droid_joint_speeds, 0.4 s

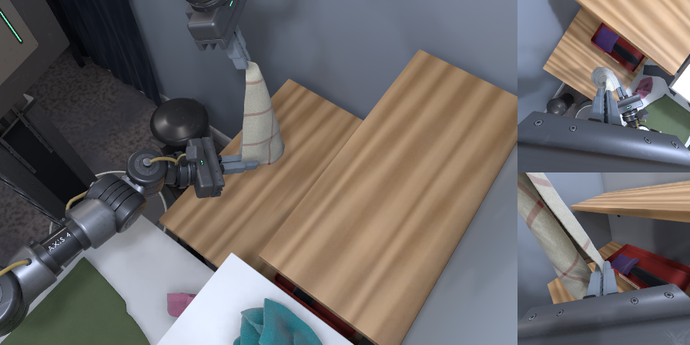R joints 75 17 -95 99 -3 -40 -95, 638 90 1093, 70 65 -31, 68 -73 0, 2. L joints 137 11 -120 84 -73 30 -10, 601 154 1312, 30 5 -95, 19 -98 0, 3. Torso joints 823. Base. Camera 858 -269 1842, -23 41 -88, 90 44 -3

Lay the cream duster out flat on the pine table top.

[0.11, 0.01, 0.03, 0.04, -0.32, -0.06, 0.14, 0.97, -0.02, 0.04, -0.02, 0.02, 0.05, -0.05, -0.11, 0.97, 0.000, 0.000, 0.000, 0.000]
